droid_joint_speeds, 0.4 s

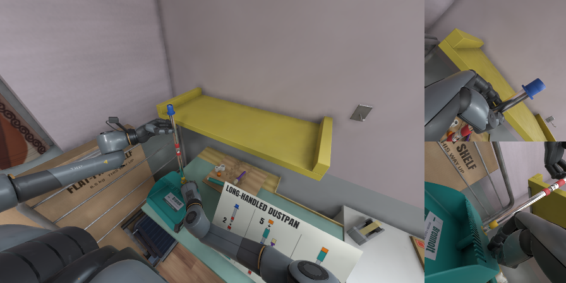R joints 48 -11 -97 51 -44 -42 94, 450 338 918, 60 25 -76, 40 73 56, 0, tips 13 46 120, 24 52 125, 6 54 126, -13 47 121. L joints -47 79 20 107 17 37 148, 480 415 1238, 36 -93 -1, -93 -36 7, 12, tips 16 -30 123, 24 -58 125, 6 -60 124, -14 -61 121. Torso joints 788. Head 29 38. Camera 122 39 1556, 69 38 -61, 48 -88 0

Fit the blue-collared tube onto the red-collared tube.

[0.00, 0.00, 0.00, 0.01, 0.00, 0.00, -0.01, 1.00, 0.000, 0.000, 0.000, 0.000, 0.000, 0.000, 0.000, 0.000, 0.000, 0.000, 0.000, 0.000, 0.94, 0.58, -1.10, -0.70, 0.08, 1.06, 0.09, 1.00, 0.003, -0.001, 0.000, 0.000, 0.000, 0.000, 0.000, 0.000, 0.000, 0.000, -0.002, 0.002, 0.000, 0.00, 0.00]
